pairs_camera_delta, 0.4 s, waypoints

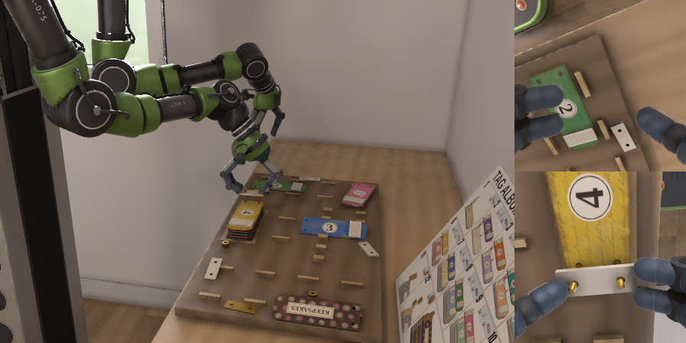R -14 51 1239, 0 93 37, -98 -7 20, 45, tips 0 -31 129, 12 31 130, -12 31 131. L 25 -94 1452, -1 93 37, 62 -28 73, 50, tips 0 34 131, 12 -33 132, -12 -33 132. Base. Camera 583, 1 -93 -37

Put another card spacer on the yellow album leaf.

R: position x=+0 y=+10 z=+4 rotation rx=+0.0 ry=+0.0 rz=-0.1 grip=-15 thumb thumb_x=+0 thumb_y=+16 thumb_z=-7 index index_x=+0 index_y=-12 index_z=-4 middle middle_x=+0 middle_y=-12 middle_z=-4 | L: grip=+1 thumb thumb_x=+0 thumb_y=+0 thumb_z=+1 index index_x=+0 index_y=-1 index_z=+1 middle middle_x=+0 middle_y=-1 middle_z=+1 | base forward=+0 left=+0 turn_left=+0.0
